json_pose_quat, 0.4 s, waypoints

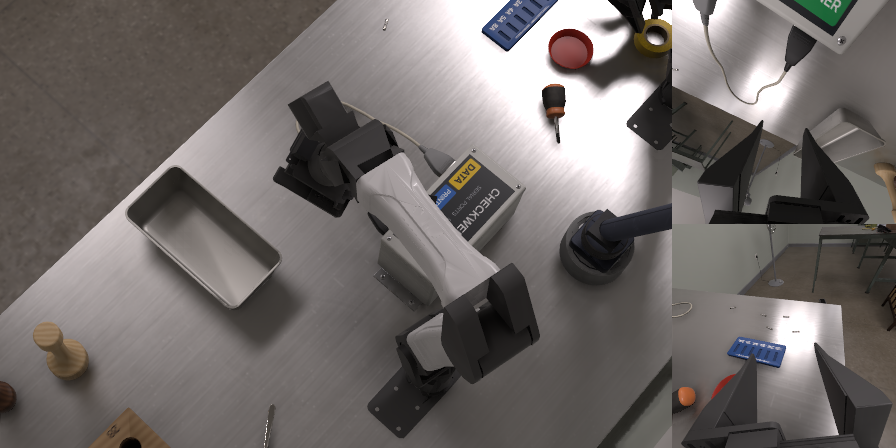R 275 -332 115, 87 27 -40, 35 -93 13, 75. L 309 223 148, 40 -7 -91, -23 96 -18, 52. Camera -68 679 1558, 23 -27 -93, -74 -68 2
{"right": {"position": [0.275, -0.332, 0.115], "rotation": [0.045, -0.817, -0.183, -0.545], "gripper": 0.075}, "left": {"position": [0.309, 0.223, 0.148], "rotation": [0.198, -0.133, 0.969, -0.063], "gripper": 0.052}}

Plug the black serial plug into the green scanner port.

{"right": {"position": [0.275, -0.331, 0.115]}, "left": {"position": [0.322, 0.226, 0.159], "rotation": [0.247, -0.124, 0.958, -0.081]}}
